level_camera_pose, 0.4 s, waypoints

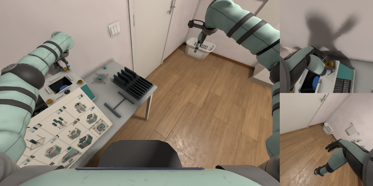R 322 296 518, 0 100 -3, 54 3 84, 69, tips 12 -2 104, 18 80 105, 3 80 105. L -491 430 494, 0 100 0, 98 0 22, 21, tips 13 -21 105, 18 -55 106, 3 -55 106. Base. Head 0 52. Camera 621, 0 82 57, 100 0 0
R580574379500600497554503584069t500500500i500500500m500500500 L377607374500600500598500522021t500500500i500500500m500500500 B500500500 E500500

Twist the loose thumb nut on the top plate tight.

R580574380500600496554503584069i500501500m500501500 L378607374500600500598500521003t501481494i499514496m501508498 E500499
